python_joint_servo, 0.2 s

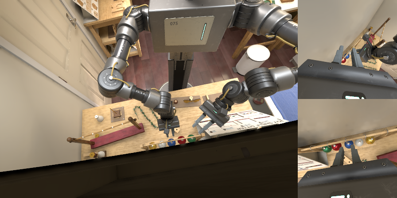R joints 94 12 -115 101 -56 -29 -20, 583 -63 263, 48 13 -87, 26 -97 0, 22. L joints 103 36 -103 121 -35 -28 -59, 574 58 460, 58 -58 -58, -70 -71 0, 26. Torso joints 921. Base. Camera 700 -60 1104, -36 -16 -92, -9 99 -14
right.servo_j([1.635, 0.210, -2.010, 1.757, -0.974, -0.508, -0.346])
right.gripper.move(0.022)
left.servo_j([1.801, 0.622, -1.806, 2.120, -0.609, -0.482, -1.025])
left.gripper.move(0.026)
torso.move(0.921)
base.move(0.000, 0.000, 0.000)

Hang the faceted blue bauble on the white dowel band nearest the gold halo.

right.servo_j([1.589, 0.197, -2.024, 1.687, -0.926, -0.516, -0.408])
